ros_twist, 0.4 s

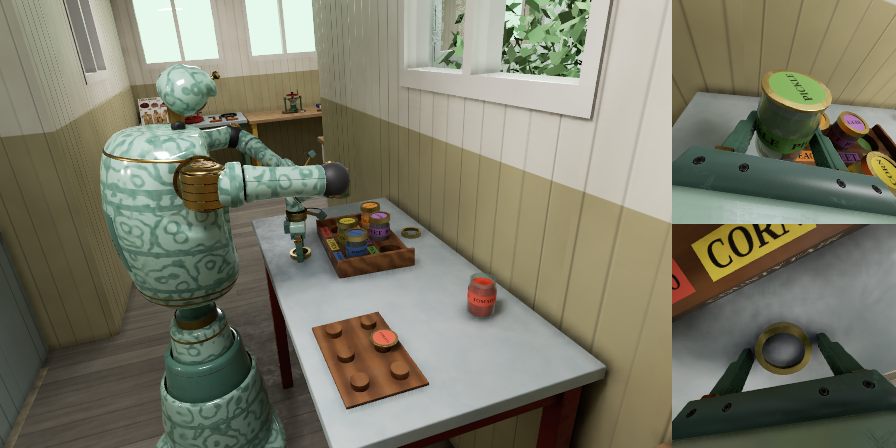R 366 -11 14, -1 0 -100, -42 -91 0, 88. L 595 104 170, 87 -36 -34, -39 -92 0, 67. Base. Camera -106 -1216 662, 42 82 -40, 88 -48 -6

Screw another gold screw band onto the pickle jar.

right_twist: {linear: {x: 0.000, y: -0.001, z: 0.001}, angular: {x: 0.00, y: 0.00, z: 0.00}}
right_gripper: {position: 0.060}
left_twist: {linear: {x: 0.000, y: 0.000, z: 0.000}, angular: {x: 0.00, y: 0.00, z: 0.00}}
left_gripper: {position: 0.055}
cmd_vel: {linear: {x: 0.000, y: 0.000}, angular: {z: 0.000}}
